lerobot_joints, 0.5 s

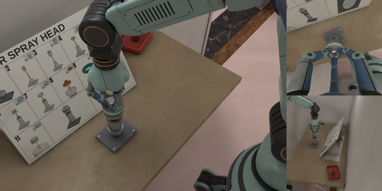R joints -16 4 106 -3 60 169, 396 107 169, 0 0 -100, -88 -47 0, 20, tips 0 -18 147, 16 10 147, -15 9 147. Torso joints 214. Base. Camera 105 475 790, 29 -54 -79, -88 -48 0
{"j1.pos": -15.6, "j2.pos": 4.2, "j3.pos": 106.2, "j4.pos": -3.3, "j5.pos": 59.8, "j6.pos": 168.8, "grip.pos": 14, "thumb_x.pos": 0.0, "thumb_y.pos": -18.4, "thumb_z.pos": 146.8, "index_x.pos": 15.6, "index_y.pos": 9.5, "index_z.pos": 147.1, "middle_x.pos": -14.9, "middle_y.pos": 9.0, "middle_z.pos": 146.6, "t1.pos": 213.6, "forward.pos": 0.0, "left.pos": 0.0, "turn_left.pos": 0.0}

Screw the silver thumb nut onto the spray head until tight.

{"j1.pos": -15.6, "j2.pos": 4.3, "j3.pos": 106.1, "j4.pos": -3.3, "j5.pos": 59.9, "j6.pos": 169.4, "grip.pos": 20, "thumb_x.pos": 0.0, "thumb_y.pos": -22.0, "thumb_z.pos": 146.7, "index_x.pos": 19.1, "index_y.pos": 11.7, "index_z.pos": 147.1, "middle_x.pos": -18.5, "middle_y.pos": 10.6, "middle_z.pos": 146.6, "t1.pos": 213.6, "forward.pos": 0.1, "left.pos": 0.0, "turn_left.pos": 0.0}
